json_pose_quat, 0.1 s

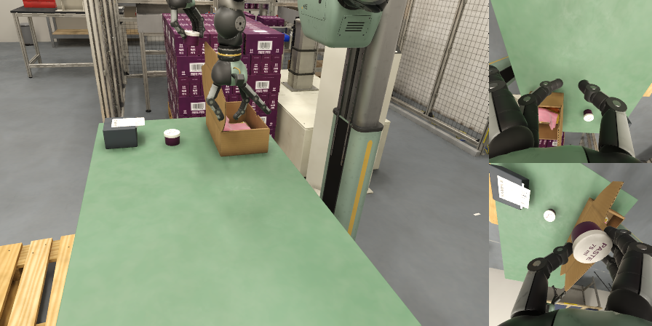R 543 -157 372, -6 12 -99, -87 -49 -1, 52, tips 0 -2 144, 23 58 146, 0 67 146, -23 56 146. L 474 296 240, -1 1 -100, 100 1 -1, 24, tips 0 22 145, 23 -103 129, 0 -20 147, -23 -102 129. Base. Camera 667 1181 587, -23 -85 -48, -97 24 4
{"right": {"position": [0.543, -0.157, 0.372], "rotation": [0.036, -0.861, 0.504, 0.056], "gripper": 0.052, "thumb": [0.000, -0.002, 0.144], "index": [0.023, 0.058, 0.146], "middle": [0.000, 0.067, 0.146], "ring": [-0.023, 0.056, 0.146]}, "left": {"position": [0.474, 0.296, 0.240], "rotation": [0.005, -0.703, -0.711, 0.000], "gripper": 0.024, "thumb": [0.000, 0.022, 0.145], "index": [0.023, -0.103, 0.129], "middle": [0.000, -0.020, 0.147], "ring": [-0.023, -0.102, 0.129]}, "base": [0.000, 0.000, 0.000]}

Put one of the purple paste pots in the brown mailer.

{"right": {"position": [0.523, -0.149, 0.385], "rotation": [0.043, -0.821, 0.566, 0.056], "gripper": 0.037, "thumb": [0.000, 0.021, 0.128], "index": [0.022, 0.041, 0.147], "middle": [0.000, 0.052, 0.149], "ring": [-0.022, 0.040, 0.147]}, "left": {"ring": [-0.023, -0.103, 0.129]}}
